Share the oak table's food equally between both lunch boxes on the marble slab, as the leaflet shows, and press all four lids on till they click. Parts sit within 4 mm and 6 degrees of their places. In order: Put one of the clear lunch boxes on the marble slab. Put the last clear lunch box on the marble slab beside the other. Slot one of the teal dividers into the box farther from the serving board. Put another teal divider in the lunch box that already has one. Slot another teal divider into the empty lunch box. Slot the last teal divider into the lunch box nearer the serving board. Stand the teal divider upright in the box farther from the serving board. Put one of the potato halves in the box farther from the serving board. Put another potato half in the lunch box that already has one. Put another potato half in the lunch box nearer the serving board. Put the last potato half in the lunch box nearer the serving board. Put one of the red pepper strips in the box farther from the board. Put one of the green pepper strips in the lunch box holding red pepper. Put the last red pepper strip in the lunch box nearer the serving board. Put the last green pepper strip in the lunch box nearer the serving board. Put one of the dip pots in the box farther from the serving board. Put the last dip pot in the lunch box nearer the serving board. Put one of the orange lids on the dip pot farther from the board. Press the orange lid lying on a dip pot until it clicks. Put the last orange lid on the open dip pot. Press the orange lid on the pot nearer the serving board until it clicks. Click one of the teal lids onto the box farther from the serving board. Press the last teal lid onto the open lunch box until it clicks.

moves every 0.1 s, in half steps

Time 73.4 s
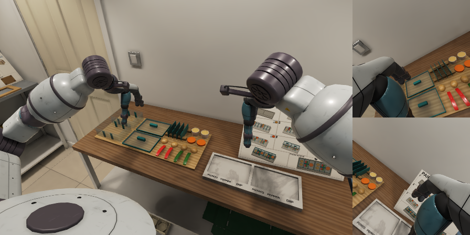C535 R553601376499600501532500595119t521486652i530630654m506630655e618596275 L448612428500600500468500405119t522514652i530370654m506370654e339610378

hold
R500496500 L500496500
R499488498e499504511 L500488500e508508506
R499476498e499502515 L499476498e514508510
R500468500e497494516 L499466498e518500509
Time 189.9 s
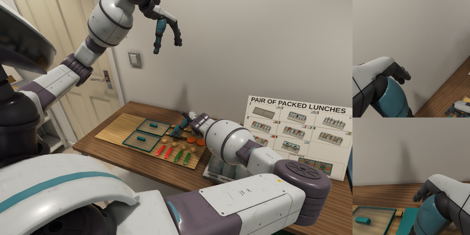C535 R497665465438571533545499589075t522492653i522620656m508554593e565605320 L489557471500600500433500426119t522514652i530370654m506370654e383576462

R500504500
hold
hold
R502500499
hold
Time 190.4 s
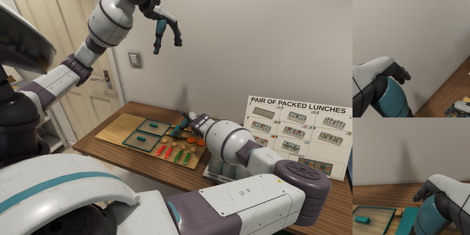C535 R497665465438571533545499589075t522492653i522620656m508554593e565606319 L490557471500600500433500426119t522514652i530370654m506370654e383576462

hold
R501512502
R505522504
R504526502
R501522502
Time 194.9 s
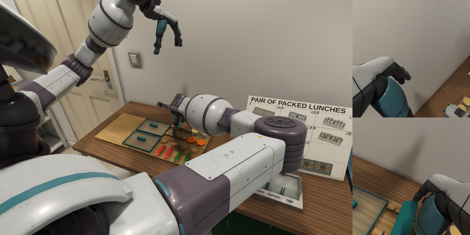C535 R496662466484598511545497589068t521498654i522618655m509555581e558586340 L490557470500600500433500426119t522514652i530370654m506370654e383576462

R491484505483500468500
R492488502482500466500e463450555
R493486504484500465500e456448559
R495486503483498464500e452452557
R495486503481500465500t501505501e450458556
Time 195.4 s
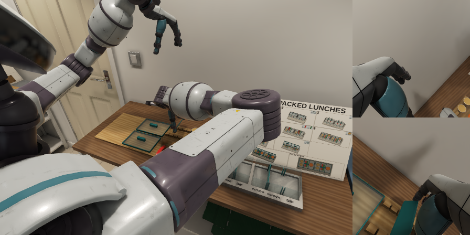C535 R496658466514599496543497590068t521498654i522618655m509555581e548574354 L490557471500600500433500426119t522514652i530370654m506370654e383576462

R495488503482500466500e447462555
R492488502482500466500e443466553
R493488504484500465500
R493488504484500465500e443490546
R494492501482500466500e447514541
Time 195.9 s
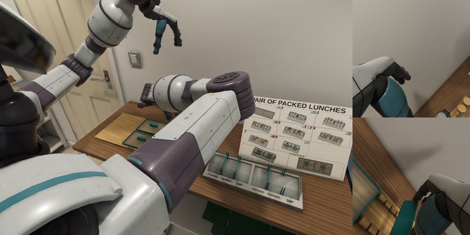C535 R496655466542589482543498590068t521498654i522618655m509555581e534567367 L489557471500600500433500426119t522514652i530370654m506370654e383576462

R495490503481500465500e449524535
R495490503485500467500e451524532
R496496500489500478500e471518517
hold
hold
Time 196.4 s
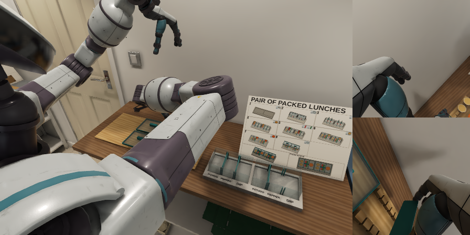C535 R496653466558578474543499590068t521498654i522618655m509555581e525572373 L489557471500600500433500426119t522514652i530370654m506370654e383576462

R500500500
R500496500
R506470494e521508485
R518446483502500499500e540516474
R542452461e557506459
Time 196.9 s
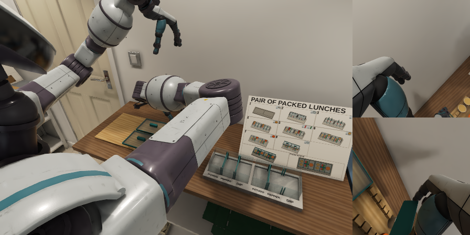C535 R498646464558578475543498590068t521498654i522618655m509555581e529573371 L489557471500600500433500426119t522514652i530370654m506370654e383576462

R562470444502502499500e568490450
R571484436502502496500e569484444
R570498435501502497500e567490441
R570498437501502497500e563490439
R570500437e561490438
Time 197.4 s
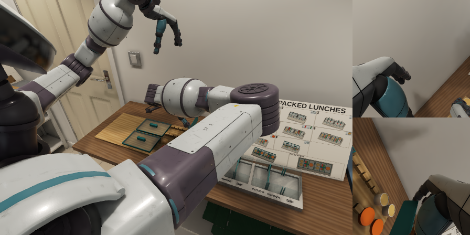C535 R516643447559577476543495590068t521498654i522618655m509555581e547570356 L490557471500600500433500426119t522514652i530370654m506370654e383576462

R569502436502502499500e559492435
R570498435502502499500e555490432
R571496436501502497500e552488431
R570500437501502497500e549490431
R569502436e547492427
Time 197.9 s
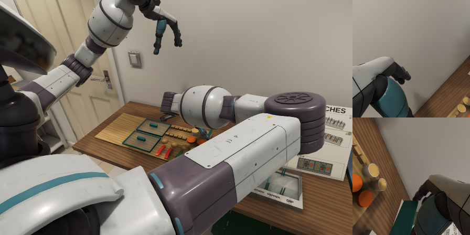C535 R535643430560576477544492590068t521498654i522618655m509555581e562568337 L490557471500600500433500426119t522514652i530370654m506370654e383576462

R570498437502502499500e544490422
R570500437e542490421
R569500436e538490419
R569500436499502498500e535494418
R570496437e534506412
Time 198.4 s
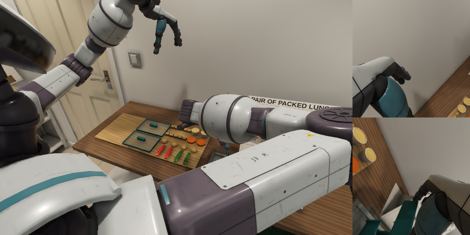C535 R553642413561576477545491589068t521498654i522618655m509555581e573565316 L490557471500600500433500426119t522514652i530370654m506370654e383576462

R569502436500502500500e532510409
R570502435e528504406
R571496436502502499500e522494408
R569498436e519494407
R569500436e514494407
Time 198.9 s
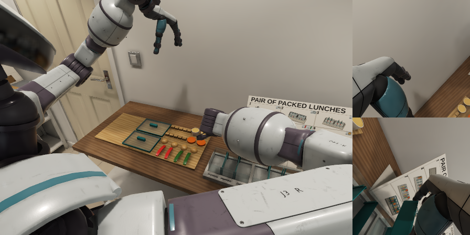C535 R572642396561576477546490588068t521498654i522618655m509555581e579566291 L490557471500600500433500426119t522514652i530370654m506370654e383576462

R569502436e512494407
R570498437e507494407
R570502437e505496406
R570502437e499500409
R566508439502500499500e496502416
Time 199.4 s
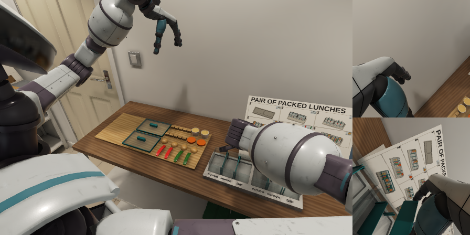C535 R590643380561576477546490588068t521498654i522618655m509555581e581565267 L490557471500600500433500426119t522514652i530370654m506370654e383576462

R551526453
R534540468
R517530485
R507512496
hold
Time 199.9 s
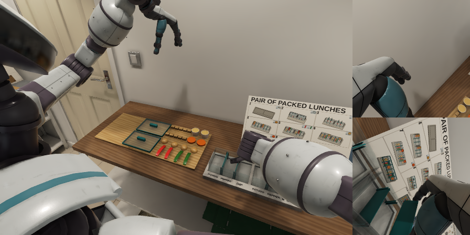C535 R597649374561576477546490588068t521498654i522618655m509555581e580568258 L490557471500600500433500426119t522514652i530370654m506370654e383576462

hold
R502504503496500500500
R503512505494500501500
R503516505
R502516503498500501500
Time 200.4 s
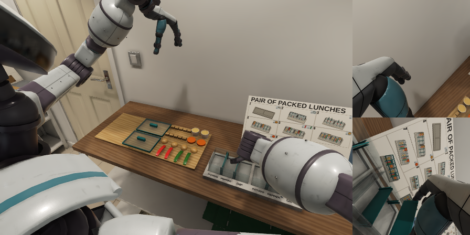C535 R597651374561575475546492589068t521498654i522618655m509555581e581568260 L490557471500600500433500426119t522514652i530370654m506370654e383576462

R501510502
hold
hold
hold
R499502498498500501500
R498504497498500504500
